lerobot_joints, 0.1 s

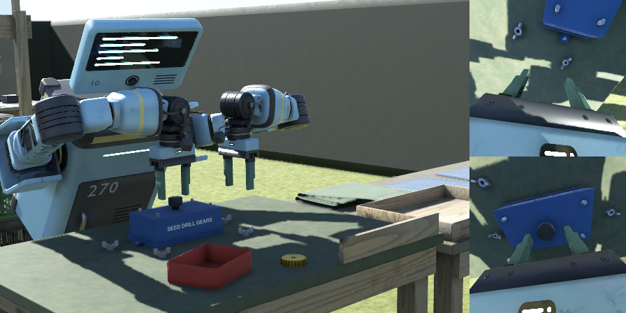R joints 143 17 -90 113 111 -87 95, 379 -9 114, -2 0 -100, 2 -100 -1, 64. L joints 136 47 -84 124 106 -98 -12, 408 186 114, 0 0 -100, -100 0 0, 72. Torso joints 319. Base. Camera 1897 -1135 490, -74 65 -15, 66 75 -2
{"right_j1.pos": 142.7, "right_j2.pos": 16.7, "right_j3.pos": -90.1, "right_j4.pos": 113.1, "right_j5.pos": 110.8, "right_j6.pos": -87.4, "right_j7.pos": 94.8, "right_grip.pos": 58, "left_j1.pos": 136.2, "left_j2.pos": 47.3, "left_j3.pos": -84.2, "left_j4.pos": 124.0, "left_j5.pos": 106.3, "left_j6.pos": -97.8, "left_j7.pos": -11.8, "left_grip.pos": 65, "t1.pos": 319.4, "forward.pos": 0.0, "left.pos": 0.0, "turn_left.pos": 0.0}

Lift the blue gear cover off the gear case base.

{"right_j1.pos": 141.2, "right_j2.pos": 16.3, "right_j3.pos": -91.6, "right_j4.pos": 113.9, "right_j5.pos": 108.3, "right_j6.pos": -85.4, "right_j7.pos": 97.3, "right_grip.pos": 58, "left_j1.pos": 137.7, "left_j2.pos": 49.7, "left_j3.pos": -85.2, "left_j4.pos": 126.9, "left_j5.pos": 107.6, "left_j6.pos": -97.2, "left_j7.pos": -11.4, "left_grip.pos": 65, "t1.pos": 319.6, "forward.pos": 0.1, "left.pos": 0.0, "turn_left.pos": 0.0}
